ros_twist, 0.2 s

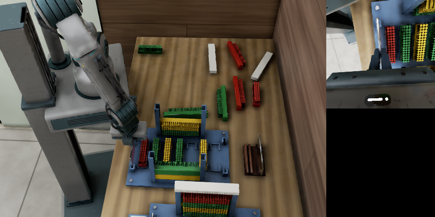R 156 -245 890, 6 21 -98, 97 -25 0, 4. Base. Camera 166 -1020 1928, 8 65 -75, 98 -18 -4

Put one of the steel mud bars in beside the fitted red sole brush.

twist: {linear: {x: -0.001, y: 0.004, z: -0.009}, angular: {x: 0.00, y: 0.00, z: 0.00}}
gripper: {position: 0.000}
cmd_vel: {linear: {x: 0.000, y: 0.000}, angular: {z: 0.00}}
